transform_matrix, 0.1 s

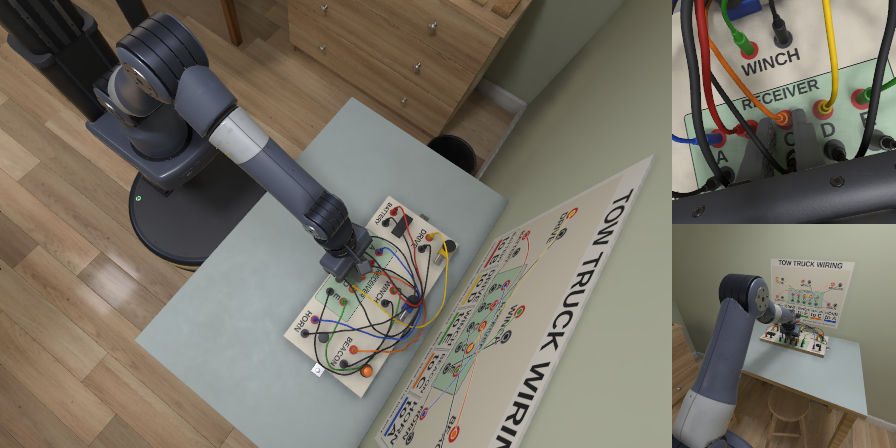R 712 3 48, 50 0 -87, 0 -100 0, 18. Base. Camera 708 -175 831, -13 29 -95, 80 59 7
matrix: 0.866 -0.004 0.500 0.712 -0.005 -1.000 0.000 0.003 0.500 -0.002 -0.866 0.048; gripper: 0.018
base: 0.000 0.000 0.000

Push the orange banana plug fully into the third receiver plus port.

matrix: 0.866 -0.004 0.500 0.712 -0.005 -1.000 0.000 0.003 0.500 -0.002 -0.866 0.047; gripper: 0.000
